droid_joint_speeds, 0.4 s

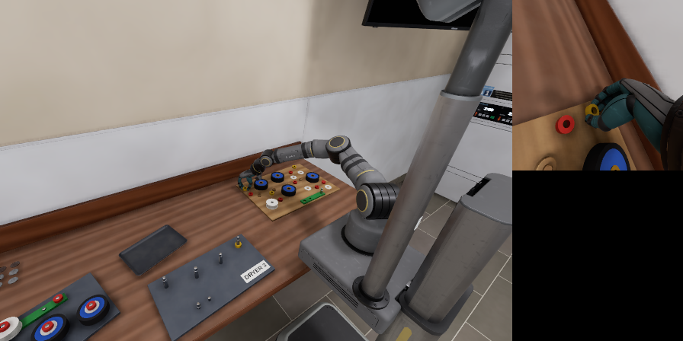R joints 31 78 61 74 106 -30 -172, 638 92 847, 0 -1 -100, 86 51 0, 17, tips 13 25 104, 18 55 105, 3 54 104. Torso joints 586. Base. Camera -183 633 1540, 69 -51 -51, -58 -81 3

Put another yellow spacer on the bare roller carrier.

[0.03, -0.40, -0.01, 0.49, -0.11, 0.04, 0.50, 0.97, 0.000, 0.000, 0.000, 0.000, 0.000, 0.000, 0.000, 0.000, 0.000, 0.000, 0.000, 0.000, 0.000]
